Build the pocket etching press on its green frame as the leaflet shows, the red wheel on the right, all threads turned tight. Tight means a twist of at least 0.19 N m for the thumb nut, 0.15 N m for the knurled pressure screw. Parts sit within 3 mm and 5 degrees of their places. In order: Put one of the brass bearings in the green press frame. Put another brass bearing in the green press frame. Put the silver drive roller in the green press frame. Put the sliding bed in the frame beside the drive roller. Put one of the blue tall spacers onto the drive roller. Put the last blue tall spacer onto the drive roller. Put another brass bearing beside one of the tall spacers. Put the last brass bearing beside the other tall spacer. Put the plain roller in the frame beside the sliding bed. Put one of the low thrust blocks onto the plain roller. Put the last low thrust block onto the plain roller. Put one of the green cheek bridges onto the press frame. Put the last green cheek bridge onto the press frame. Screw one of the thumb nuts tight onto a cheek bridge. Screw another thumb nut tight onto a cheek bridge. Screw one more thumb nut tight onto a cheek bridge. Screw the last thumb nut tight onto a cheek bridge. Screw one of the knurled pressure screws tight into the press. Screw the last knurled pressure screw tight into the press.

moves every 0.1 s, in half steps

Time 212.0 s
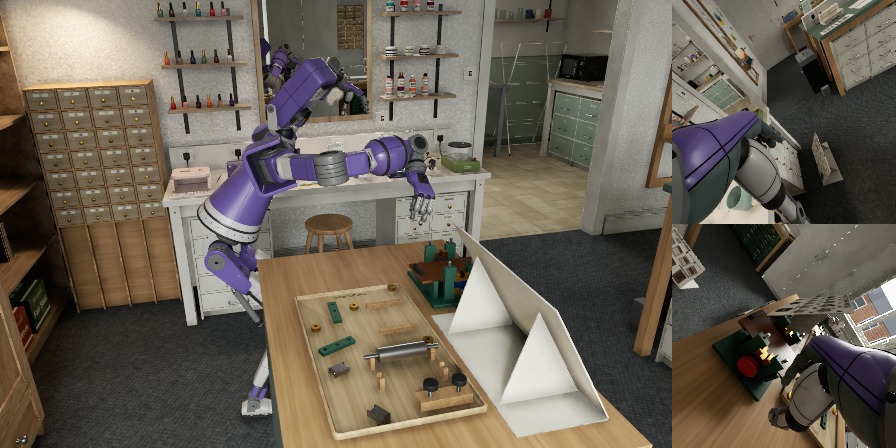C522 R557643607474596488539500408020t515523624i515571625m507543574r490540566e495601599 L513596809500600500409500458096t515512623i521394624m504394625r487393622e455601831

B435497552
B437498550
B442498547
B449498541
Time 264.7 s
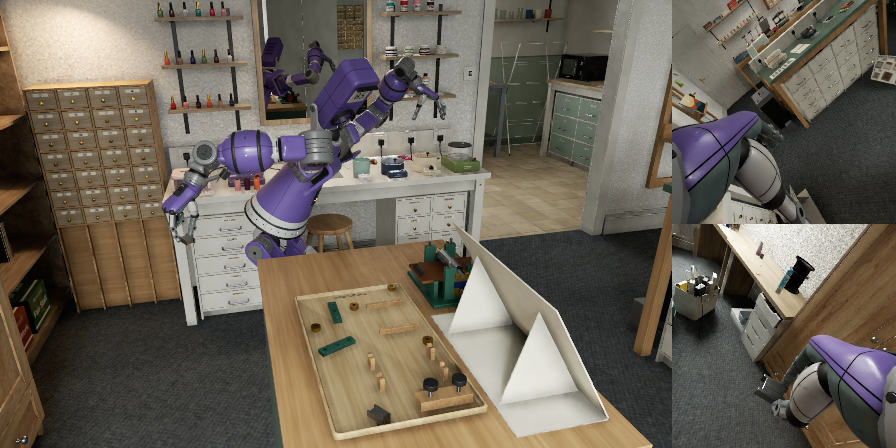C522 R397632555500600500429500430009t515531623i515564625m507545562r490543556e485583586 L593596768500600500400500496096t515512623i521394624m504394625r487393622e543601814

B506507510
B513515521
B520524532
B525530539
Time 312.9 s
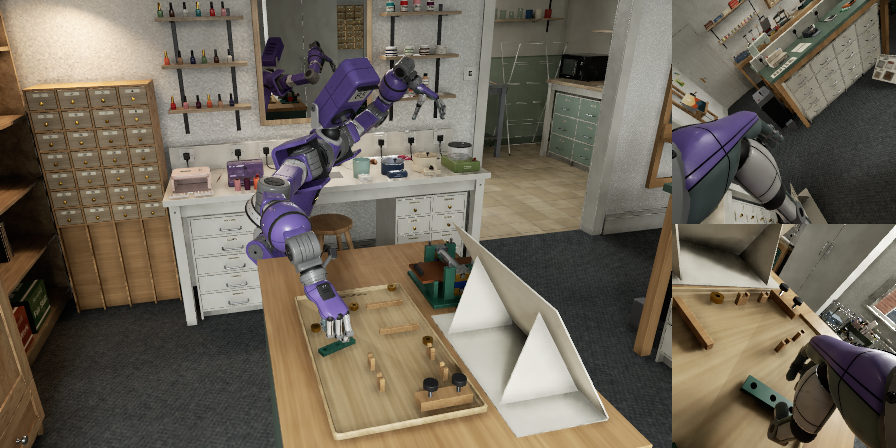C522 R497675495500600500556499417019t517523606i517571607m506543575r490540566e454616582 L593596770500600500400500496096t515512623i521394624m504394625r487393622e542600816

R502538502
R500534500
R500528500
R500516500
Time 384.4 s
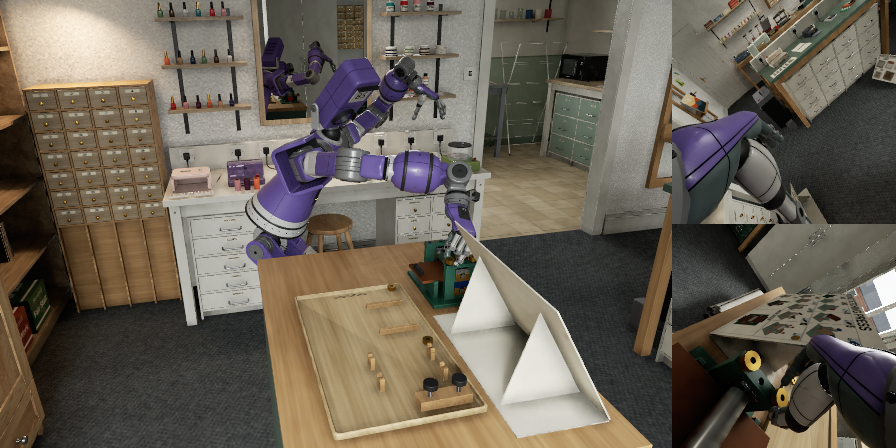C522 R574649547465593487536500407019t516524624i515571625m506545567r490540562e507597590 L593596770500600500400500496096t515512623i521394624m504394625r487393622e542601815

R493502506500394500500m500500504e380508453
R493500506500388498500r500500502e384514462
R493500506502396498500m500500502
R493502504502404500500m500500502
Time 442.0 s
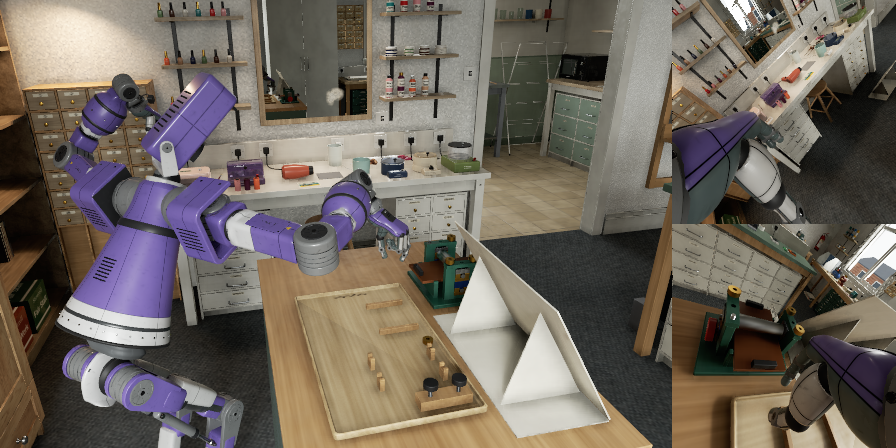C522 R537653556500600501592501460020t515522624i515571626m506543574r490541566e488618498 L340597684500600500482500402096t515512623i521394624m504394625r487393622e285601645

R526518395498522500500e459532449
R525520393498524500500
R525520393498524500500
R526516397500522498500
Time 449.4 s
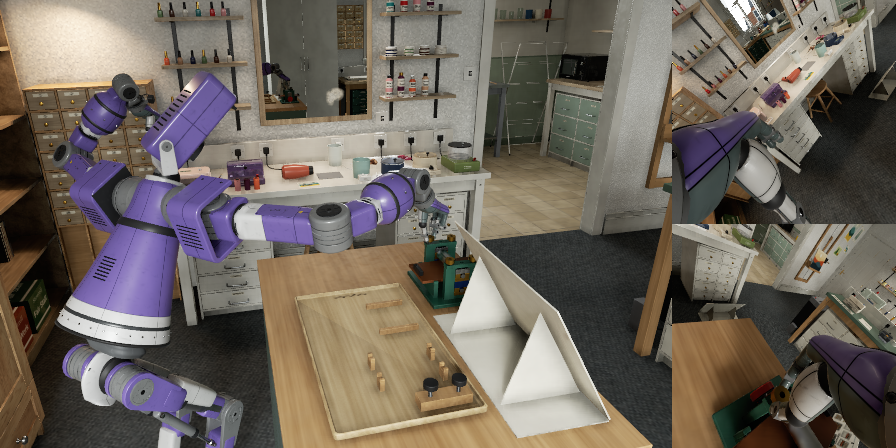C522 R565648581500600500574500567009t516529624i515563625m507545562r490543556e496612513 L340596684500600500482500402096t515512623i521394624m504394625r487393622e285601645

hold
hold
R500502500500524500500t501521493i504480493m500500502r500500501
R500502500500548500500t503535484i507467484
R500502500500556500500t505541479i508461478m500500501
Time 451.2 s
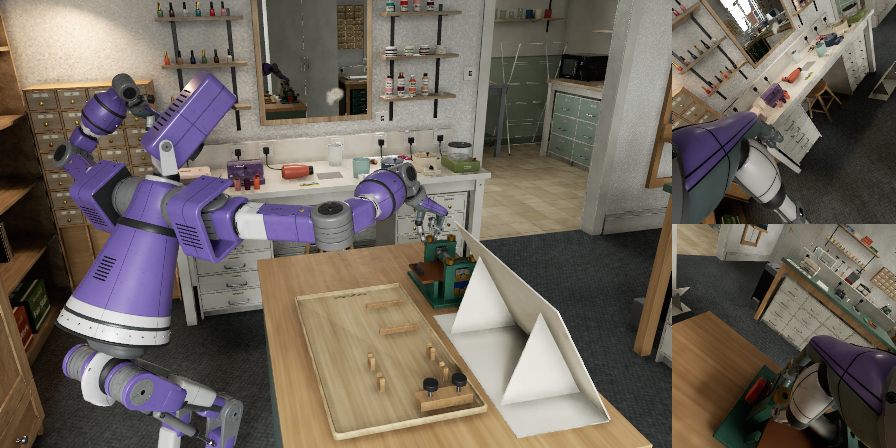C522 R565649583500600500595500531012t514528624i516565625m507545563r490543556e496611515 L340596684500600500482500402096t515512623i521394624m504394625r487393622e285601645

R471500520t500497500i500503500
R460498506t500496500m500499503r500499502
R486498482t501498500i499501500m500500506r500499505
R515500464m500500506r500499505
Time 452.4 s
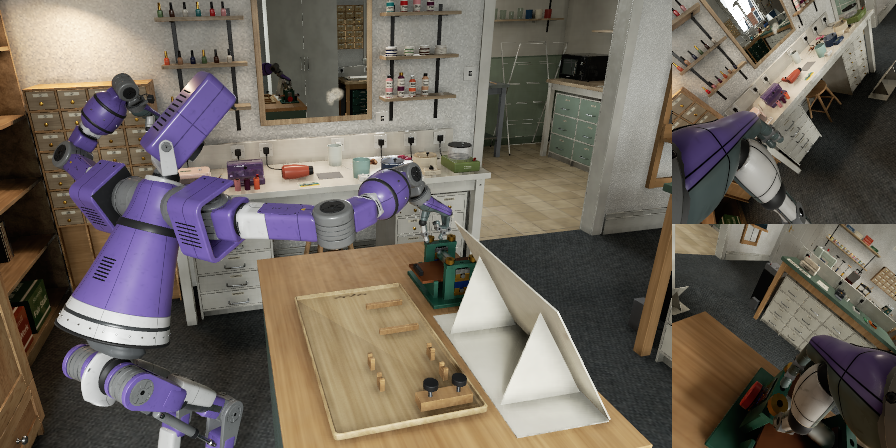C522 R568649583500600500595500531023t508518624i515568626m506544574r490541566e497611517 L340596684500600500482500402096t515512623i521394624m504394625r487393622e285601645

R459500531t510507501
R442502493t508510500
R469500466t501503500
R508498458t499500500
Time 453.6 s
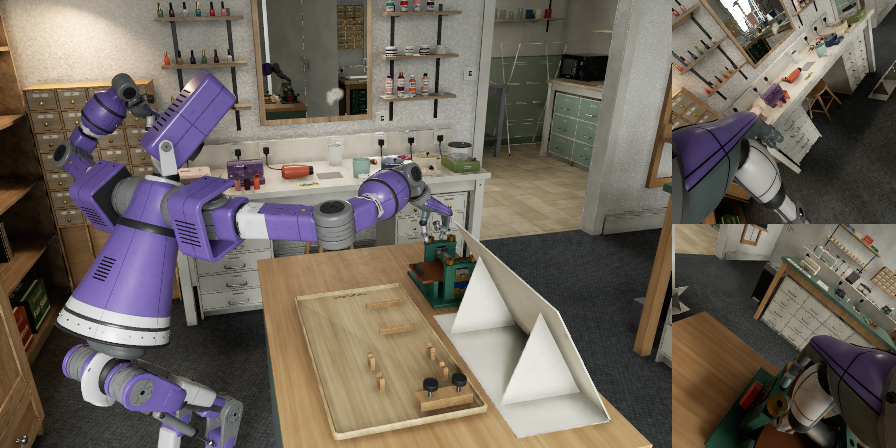C522 R568649583500600500595500531023t508518625i515569626m506544574r490541566e497611517 L340596684500600500482500402096t515512623i521394624m504394625r487393622e285601645

R459498531t510507500
R440500496t508509499
R469502466t501502500
R510500457t499500500
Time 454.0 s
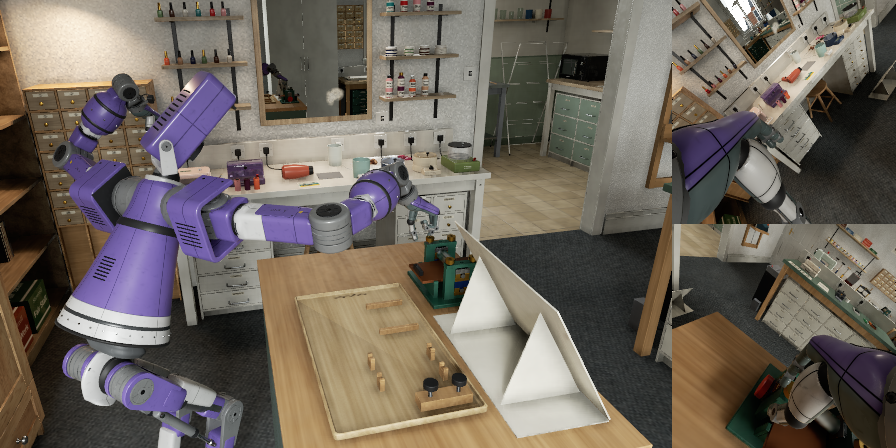C522 R560648583501600501595499532015t517526624i517569626m506544574r490541566e496612513 L340596684500600500482500402096t515512623i521394624m504394625r487393622e285601645

R521500453t498499500
R521502445
R539502470i499492498
R559500509i499495499
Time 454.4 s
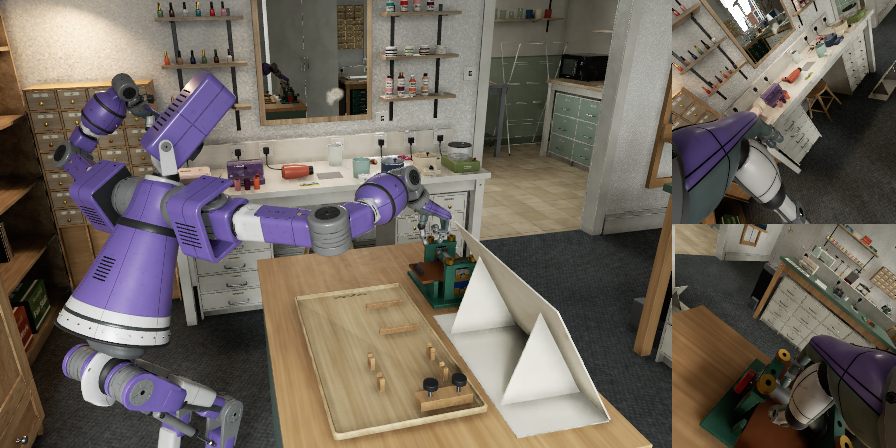C522 R566649575500600500595500531016t515525624i515569626m506544574r490541566e495612511 L340596684500600500482500402096t515512623i521394624m504394625r487393622e285601645

R532500536i499499500
R492500542
R479498545
R480498551
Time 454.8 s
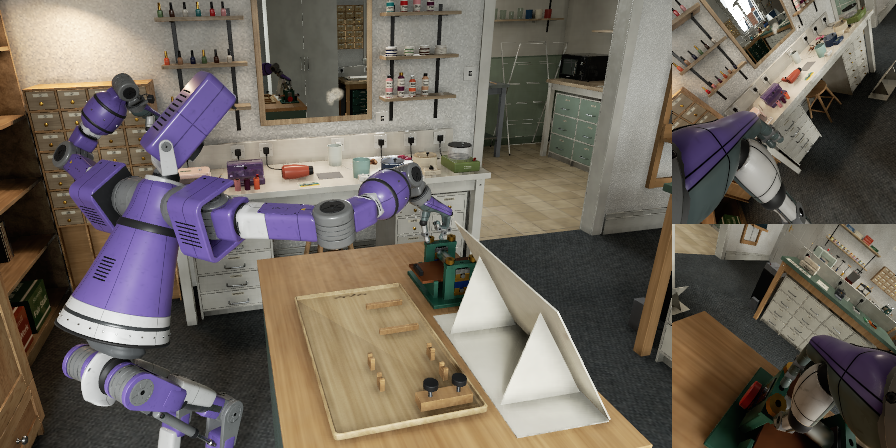C522 R568649583500600500595500531023t507518624i515569626m506544574r490541566e497611517 L340596684500600500482500402096t515512623i521394624m504394625r487393622e285601645

R458500533t510505500
R440500498t509509500
R469500466t502503500
R507498456t499500500
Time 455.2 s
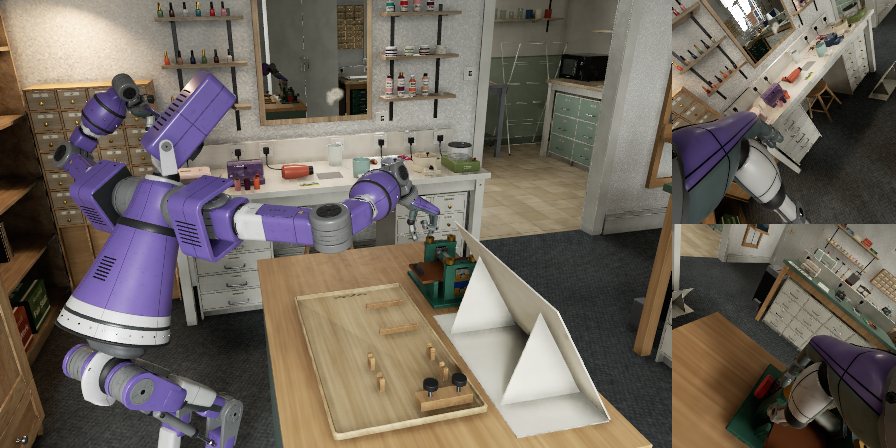C522 R560648583501600501595499532016t517526625i516570626m506544574r490541566e496612513 L340596684500600500482500402096t515512623i521394624m504394625r487393622e285601645

R521502453
R521502445
R539500470t499500500i499492498
R559498509i500495499
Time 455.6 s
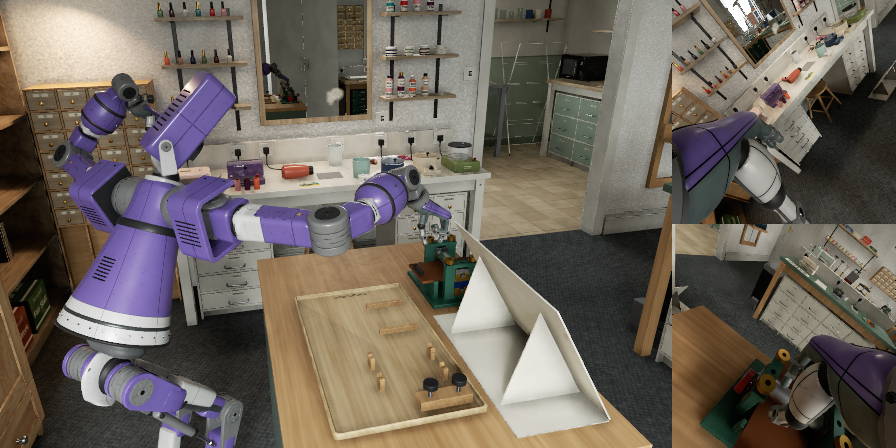C522 R568648576500600500595500531016t515525625i515568625m506544574r490541566e495612511 L340596684500600500482500402096t515512623i521394624m504394625r487393622e285601645

R532502536i500499500
R492502542
R479498547
R484498550t507501500e508488527 Le500500498
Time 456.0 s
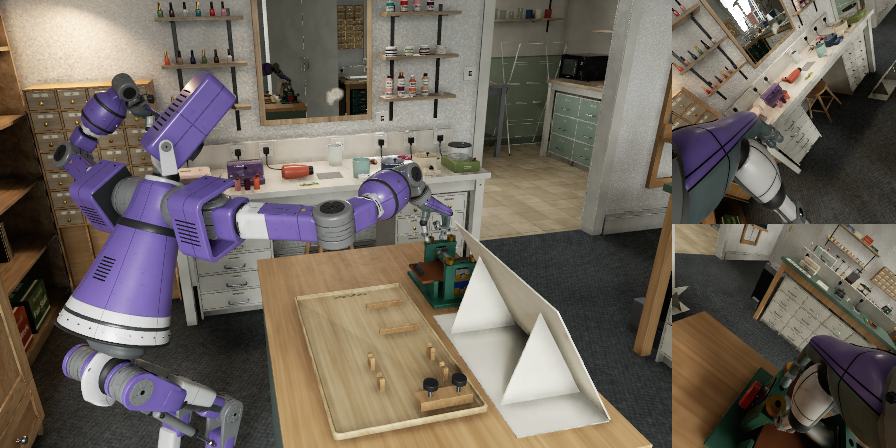C522 R568649583500600500595500531023t507518625i515569626m506544574r490541566e497611517 L340596684500600500482500402096t515512623i521394624m504394625r487393622e285601645

R478500535t511505500
R476498505t510510499
R481502487t502504500
Rt498500500
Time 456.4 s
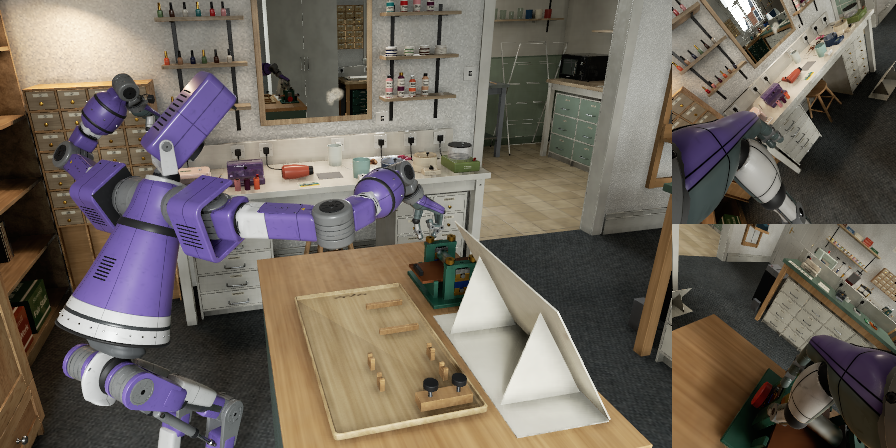C522 R564649585500600500595500531015t517527624i515569626m506544574r490541566e497611517 L340596684500600500482500402096t515512623i521394624m504394625r487393622e285601645

hold
hold
hold
hold
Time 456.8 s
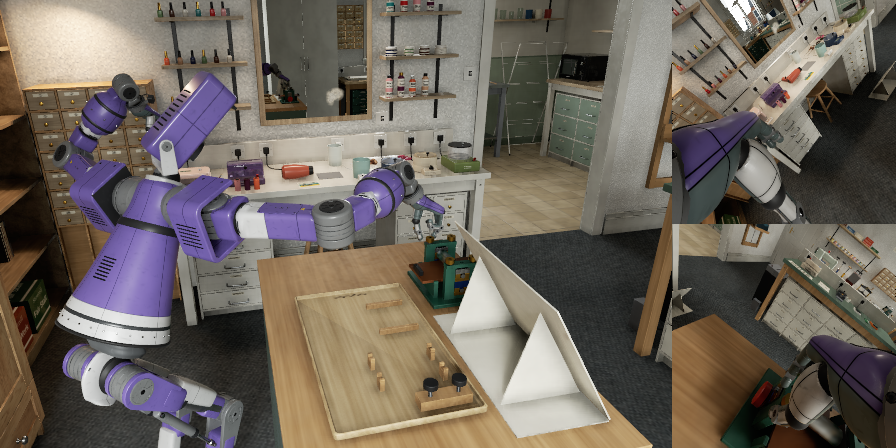C522 R564649585500600500595500531016t515525624i515569626m506544574r490541566e497611516 L340596684500600500482500402096t515512623i521394624m504394625r487393622e285601645

R479500496
R464500493
R485498478
R518500466
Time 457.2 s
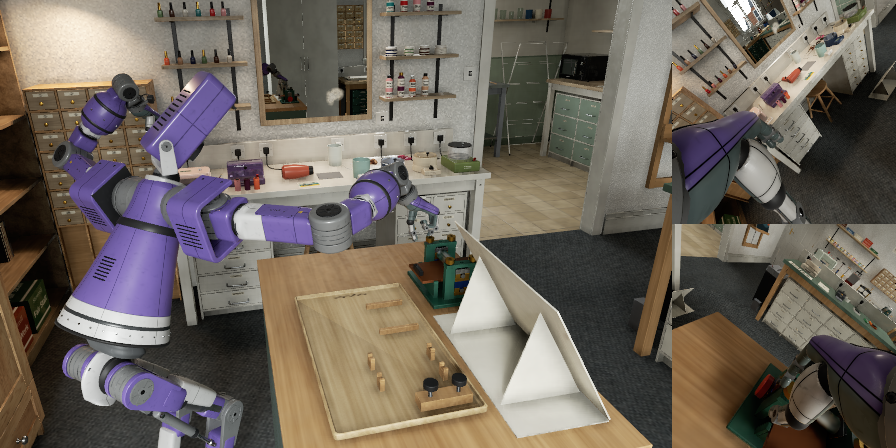C522 R560648583500600500595500532016t515525624i516568626m506544574r490541566e496612513 L340596684500600500482500402096t515512623i521394624m504394625r487393622e285601645

R523502452
R523502442
R542502465
R560498506i500495499
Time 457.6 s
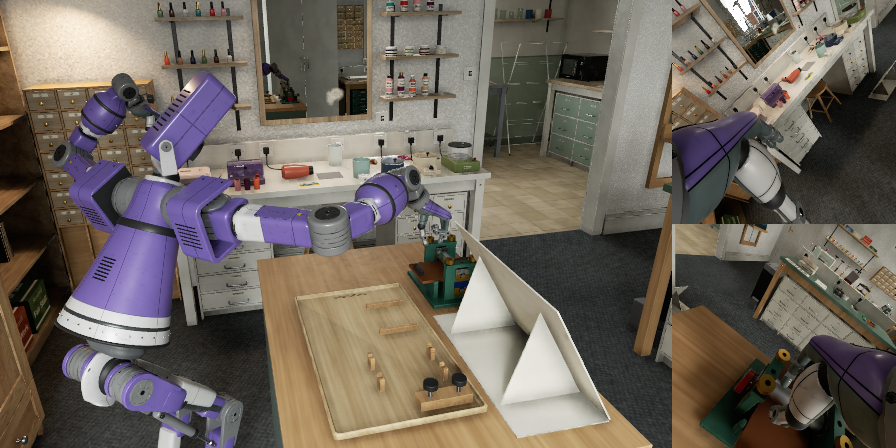C522 R568648576500600500595500531016t515525624i515569626m506544574r490541566e495612511 L340596684500600500482500402096t515512623i521394624m504394625r487393622e285601645

R531500534
R490502543i500499500
R479500547
R480498551t507501501
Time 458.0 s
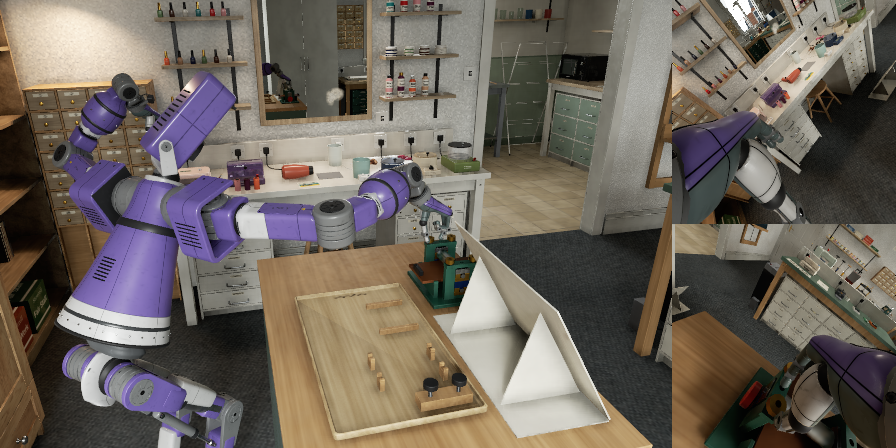C522 R568649583500600500595500531023t507518624i515568626m506544574r490541566e497611517 L340596684500600500482500402096t515512623i521394624m504394625r487393622e285601645

R459498531t511505500
R440500498t509509500
R469500468t502503500
R510500457t499500500
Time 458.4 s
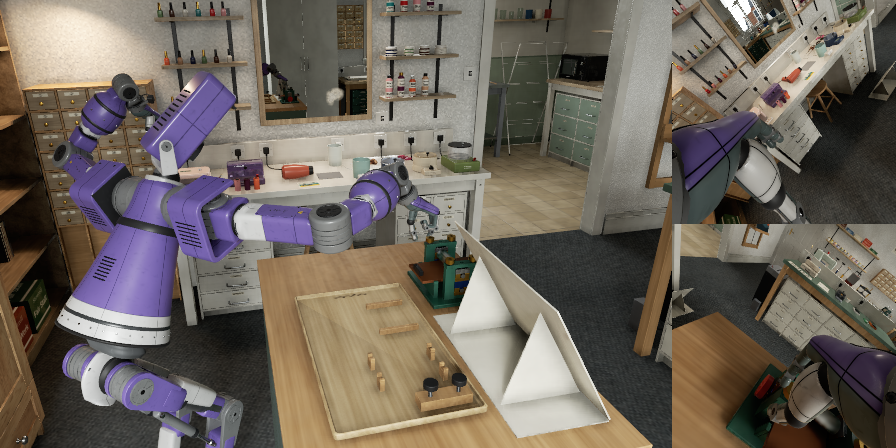C522 R560648583501600501595499532015t517526625i516569626m506544574r490541566e496612513 L340596684500600500482500402096t515512623i521394624m504394625r487393622e285601645

R523502452t497499500i499500500
R521502445i498498499
R540502467
R558498507i500495499
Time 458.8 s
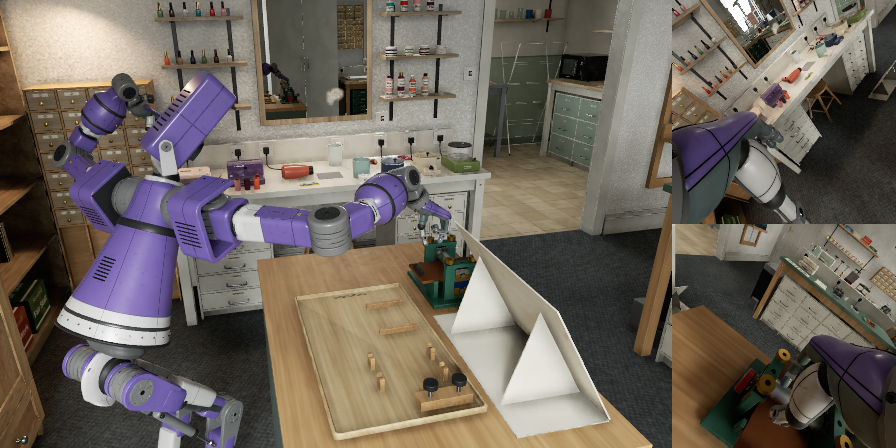C522 R568648575500600500595500531016t515525625i515569625m506544574r490541566e495612510 L340596684500600500482500402096t515512623i521394624m504394625r487393622e285601645

R532500536i500499500
R493502544
R479500547t501500500
R479498549t508501500
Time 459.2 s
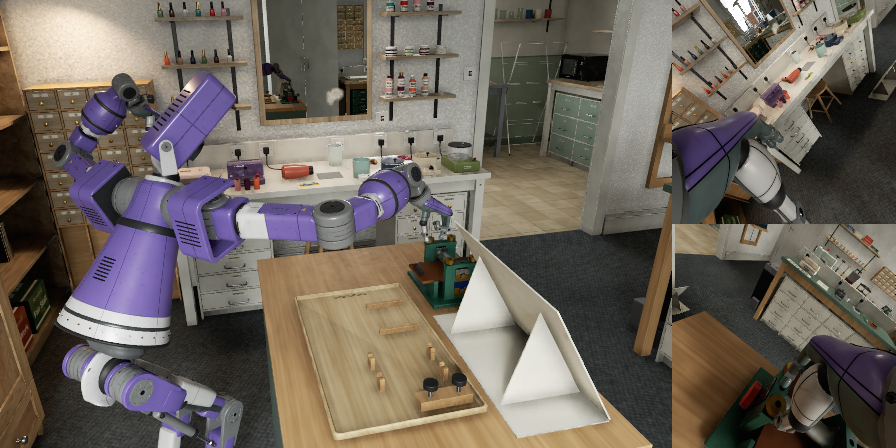C522 R568649583500600500595500531023t507518625i515569625m506544574r490541566e497611517 L340596684500600500482500402096t515512623i521394624m504394625r487393622e285601645

R459498531t511505500
R442500497t509509499
R469500468t501503500
R507500456t498500500
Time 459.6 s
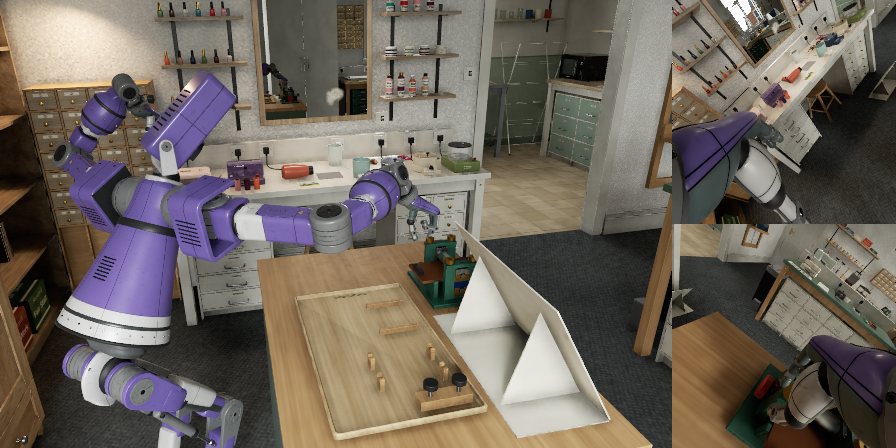C522 R560648583501600501595499532016t517526624i516570626m506544574r490541566e496612513 L340596684500600500482500402096t515512623i521394624m504394625r487393622e285601645

R521502453
R521502445
R541502469i499491499
R559498509
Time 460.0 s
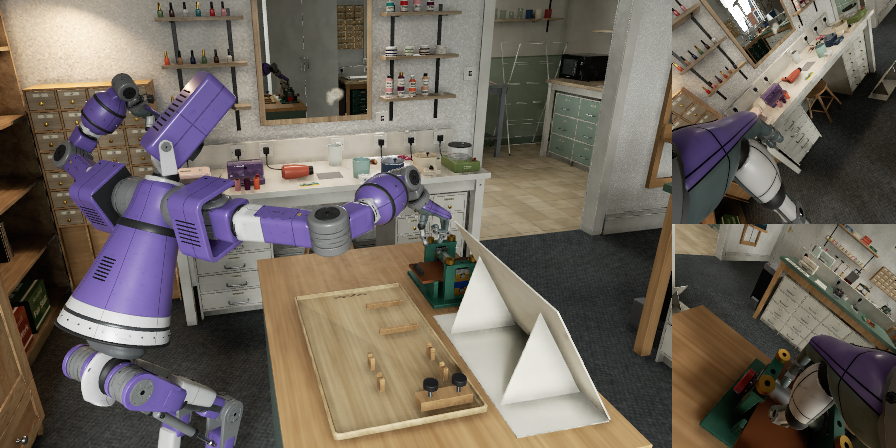C522 R568648575500600500595500531016t515525624i515568625m506544574r490541566e495612511 L340596684500600500482500402096t515512623i521394624m504394625r487393622e285601645

R532500536i500499500
R493502544e509490523 Le502500500
R479500545
R480498551t508501501
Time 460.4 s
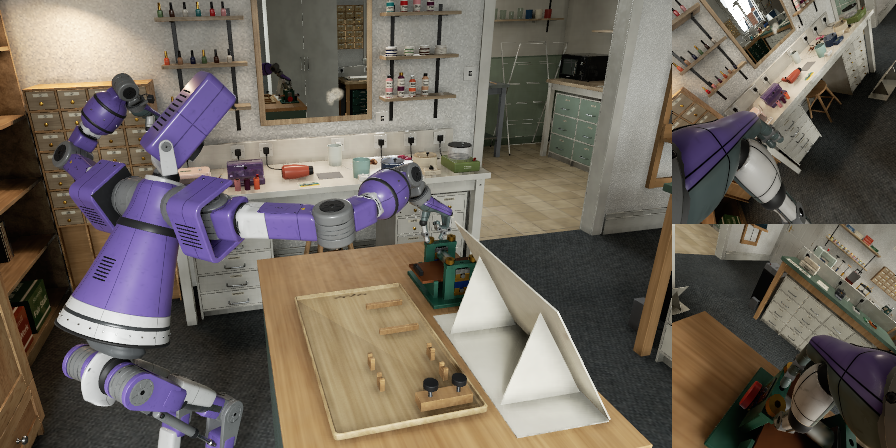C522 R568649583500600500595500531022t507519624i515568626m506544574r490541566e497611517 L340596684500600500482500402096t515512623i521394624m504394625r487393622e285601645

R458500533t511505500
R440500498t509509499
R469498466t501503500
R509498455t498500500
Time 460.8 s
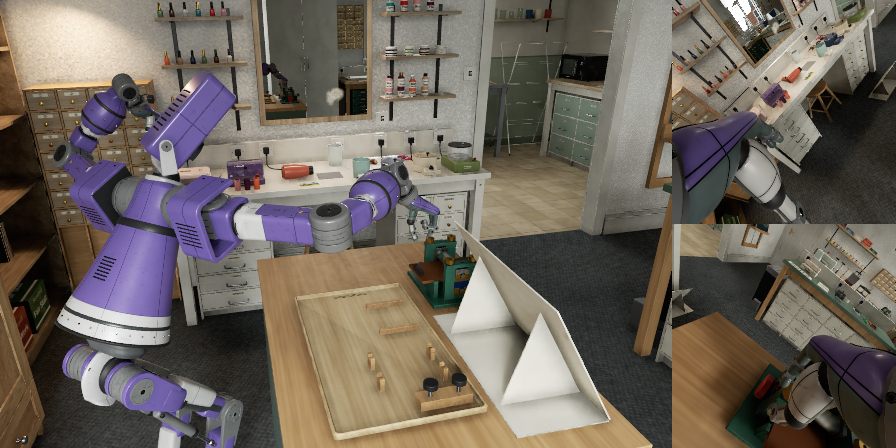C522 R560648583501600501595499531016t517526624i516569626m506544574r490541566e496612513 L340596684500600500482500402096t515512623i521394624m504394625r487393622e285601645

R521502453
R520504447
R539502472i498492499
R559498509i499495499
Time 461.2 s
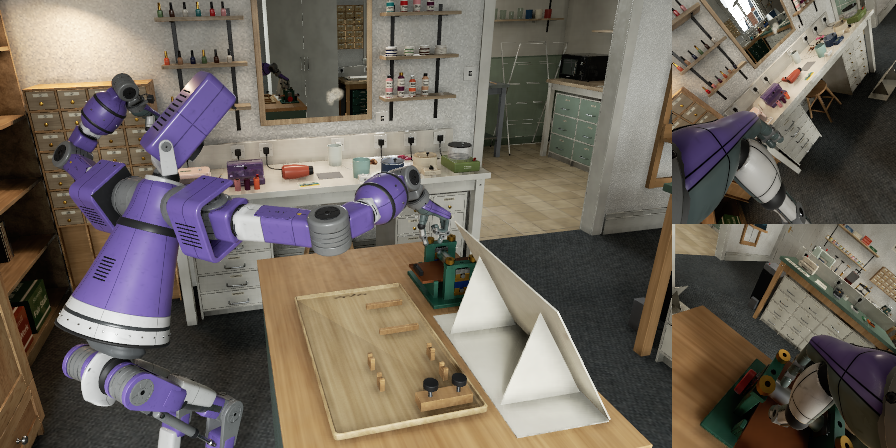C522 R568648576500600500595500531016t515525624i515569626m506544574r490541566e495612511 L340596684500600500482500402096t515512623i521394624m504394625r487393622e285601645

R531500534i500499500
R492502542
R479500547
R484498550
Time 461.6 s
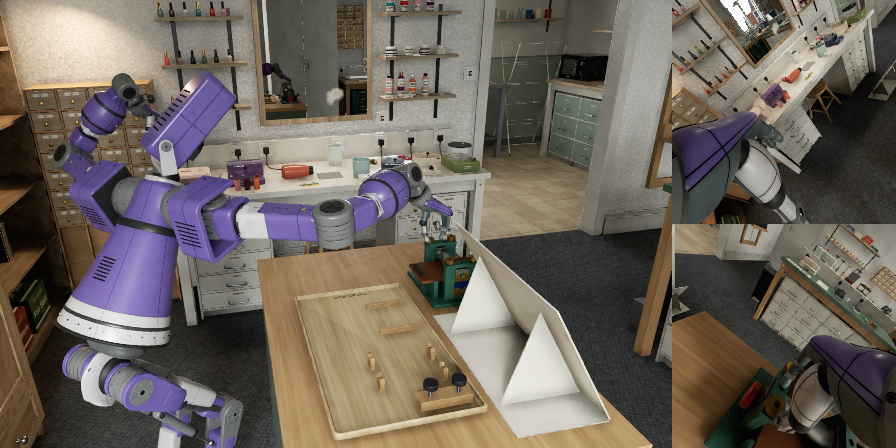C522 R568649583500600500595500531023t507518624i515569626m506544574r490541566e497611517 L340596684500600500482500402096t515512623i521394624m504394625r487393622e285601645

R481500528t511505500
R480500490t510510500
R487500468t502504500
R499498474t499500500
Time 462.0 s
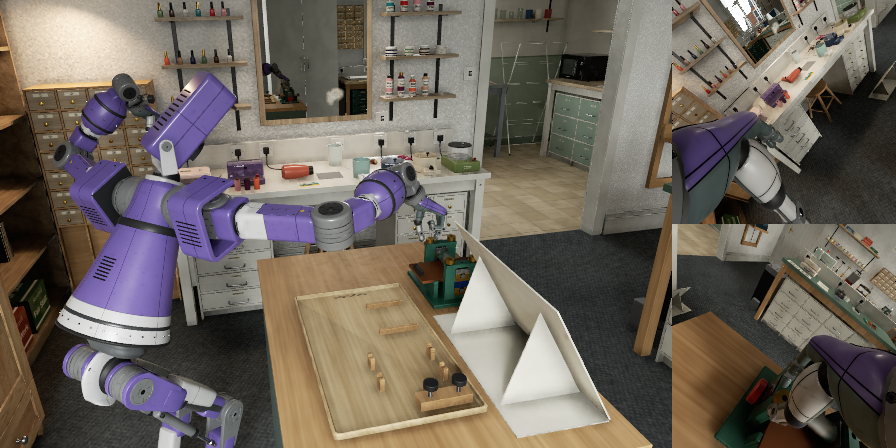C522 R565648582500600500595500531015t517526625i515569626m506544574r490541566e496611515 L340596684500600500482500402096t515512623i521394624m504394625r487393622e285601645

R504500489t497499500
hold
hold
hold
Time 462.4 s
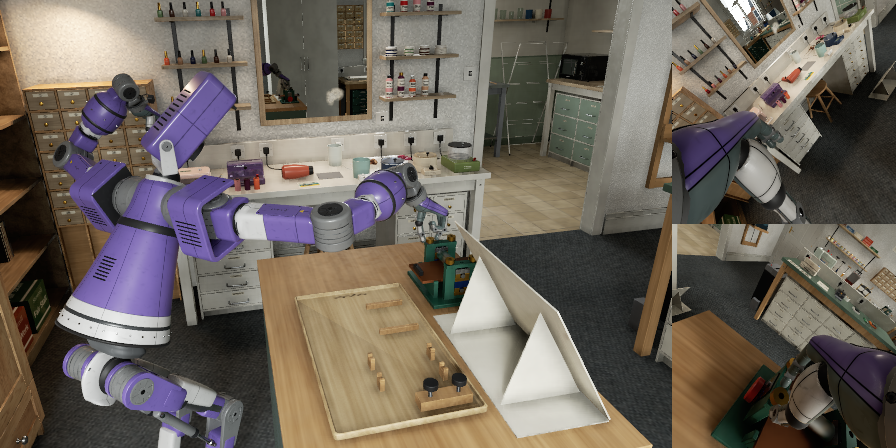C522 R565649581500600500595500531016t515526625i515569626m506544574r490541566e496612514 L340596684500600500482500402096t515512623i521394624m504394625r487393622e285601645

R500502498t500503500i500496500
R500504498t500506500i500494500
Ri500493500
Rt500505500i501493500
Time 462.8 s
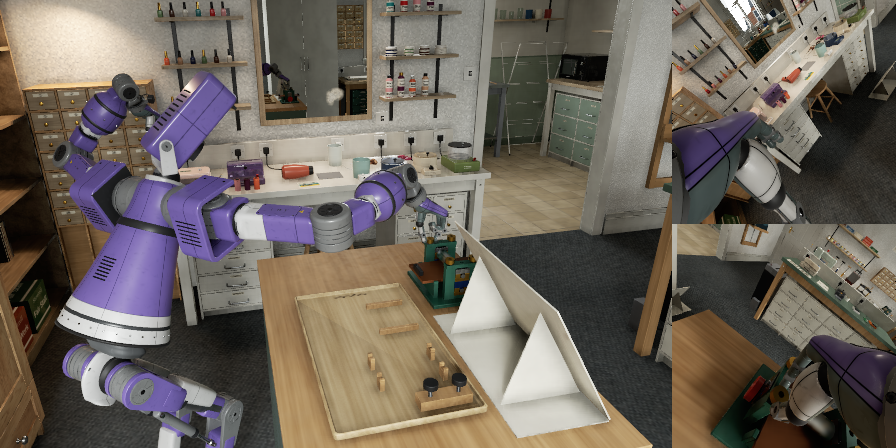C522 R565649581500600500595500531010t515529625i515565626m506544574r490541566e496612514 L340596684500600500482500402096t515512623i521394624m504394625r487393622e285601645

Rt501515495i502483494m500500499r500500499
Rt503531487i506469485m500500497r500500497
R500500500500502500500t505542477i509459475
R498498500500516500500i509460476m500500497r500500497
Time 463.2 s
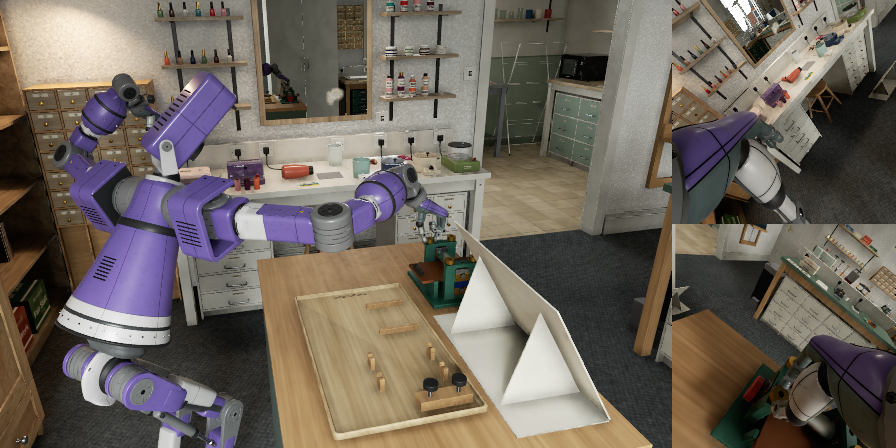C522 R565649581500600500596500529007t516531624i515562625m506544571r490541563e496612514 L340596684500600500482500402096t515512623i521394624m504394625r487393622e285601645

R498498500500530500500t505541478m500500497r500500497
R500498500500534500500m500500497
R500498500500536500500m500500497r500501497
R500500498500538500500e507488523 Le502500500
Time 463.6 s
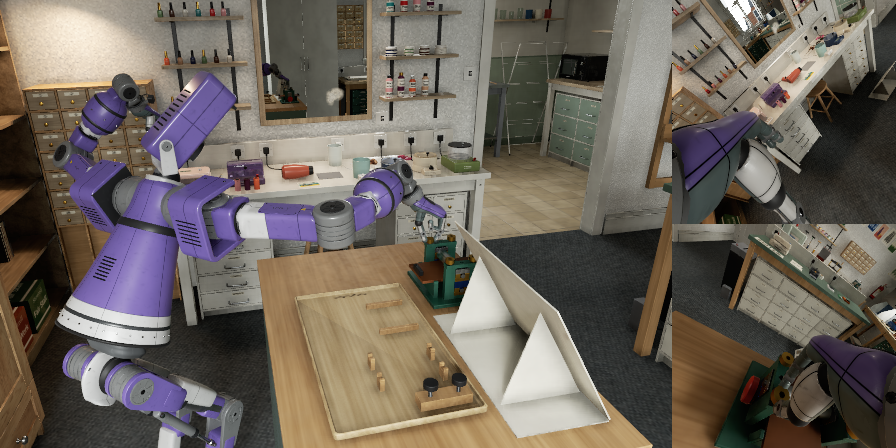C522 R565649581500600501600500503007t512532624i516563625m506544567r490541559e497611517 L340596684500600500482500402096t515512623i521394624m504394625r487393622e285601645

R500500498498536500500t509540479m500500497r500501497
R500498498498536500500
R500500498500536500500t511540479m500500497r500501498
R500498498500538500500
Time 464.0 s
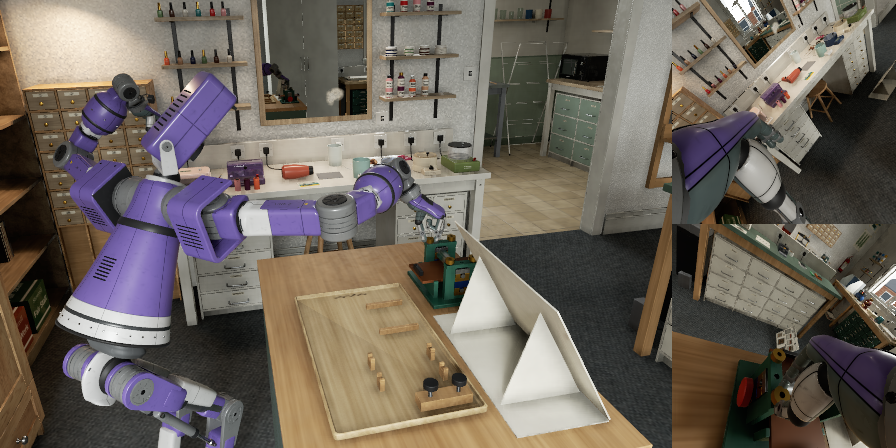C522 R565649581500600500598500479007t511532624i516562625m506544565r490542557e499609523 L340596684500600500482500402096t515512623i521394624m504394625r487393622e285601645

R500498498498536500500
R500500498498528502500
R500498498500518500500
R497498496500512500500t514540478i508461477m500501499
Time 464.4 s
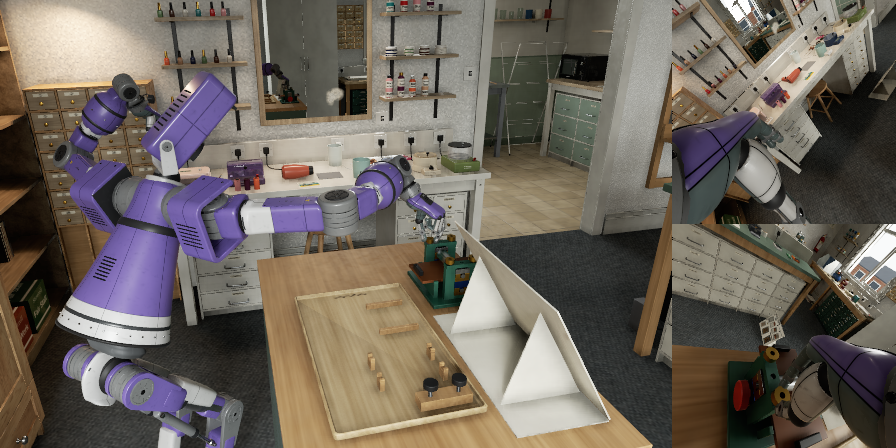C522 R565649581500600500591500459006t509532624i516562625m506544563r490543556e500608528 L340596684500600500482500402096t515512623i521394624m504394625r487393622e285601645

R500500498500496500500
hold
hold
hold
hold
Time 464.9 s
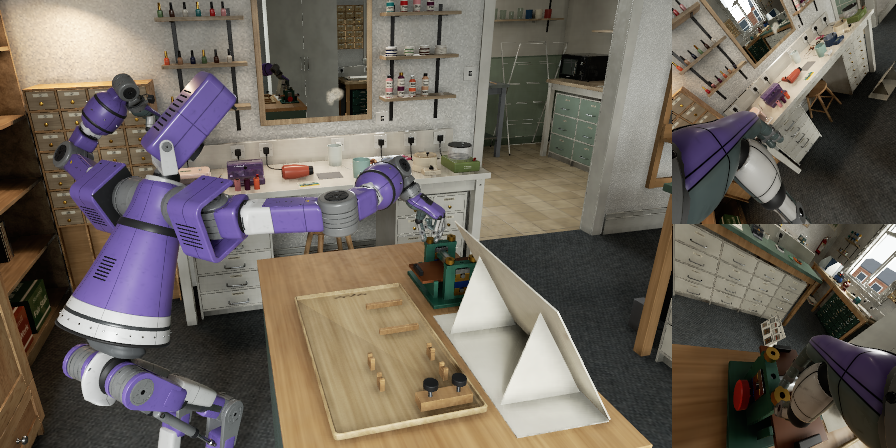C522 R565649581500600500592500461007t511531624i516562625m506545563r490543556e500609528 L340596684500600500482500402096t515512623i521394624m504394625r487393622e285601645

R498498498500516502500t515541478i508462478
R498498498500534502500
R498498498498540502500
R498498498498536500500
